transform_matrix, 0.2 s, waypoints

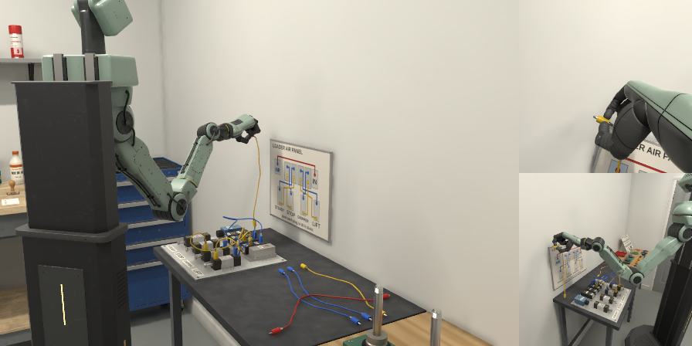R 828 -225 406, 76 -29 -58, 39 -51 77, 0, tips 24 41 129, 24 67 131, 8 54 75, -14 52 67. Base. Camera -1187 -768 651, 95 24 -19, 25 -97 0
matrix: 0.519 0.394 0.759 0.828 0.811 -0.508 -0.291 -0.225 0.271 0.766 -0.583 0.406; gripper: 0.000; thumb: 0.024 0.041 0.129; index: 0.024 0.067 0.131; middle: 0.008 0.054 0.075; ring: -0.014 0.052 0.067
base: 0.000 0.000 0.000

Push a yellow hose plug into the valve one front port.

matrix: 0.519 0.394 0.758 0.824 0.811 -0.508 -0.291 -0.221 0.271 0.766 -0.583 0.406; thumb: 0.025 0.048 0.125; index: 0.025 0.060 0.127; ring: -0.014 0.052 0.068
